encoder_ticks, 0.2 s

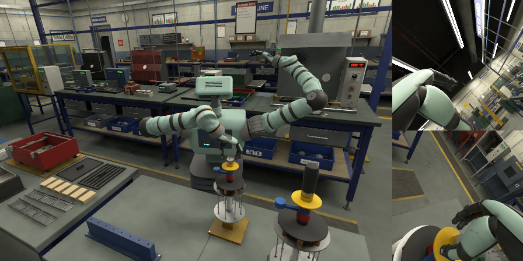R joints 116 36 -63 86 143 -83 5, 435 99 360, 0 -1 -100, -13 99 -1, 37, tips 13 14 105, 20 64 105, 6 64 105. L joints 138 81 15 114 156 -49 75, -152 210 661, -38 -78 -50, 25 43 -87, 81, tips 13 10 103, 18 -89 104, 3 -90 105. Torso joints 184. Base. Camera 1229 134 812, -90 -19 -39, -19 98 -4
3365,2457,1326,3022,3673,1103,2104,37,13,14,105,20,64,105,6,64,105,3613,2970,2219,3349,3823,1488,2896,81,13,10,103,18,-89,104,3,-90,105,184,0,0,2048

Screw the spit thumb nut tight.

3355,2482,1332,3044,3679,1098,2105,38,13,14,105,20,64,105,6,65,105,3610,2969,2221,3350,3822,1488,2895,81,13,10,103,18,-89,104,3,-90,105,184,0,0,2048
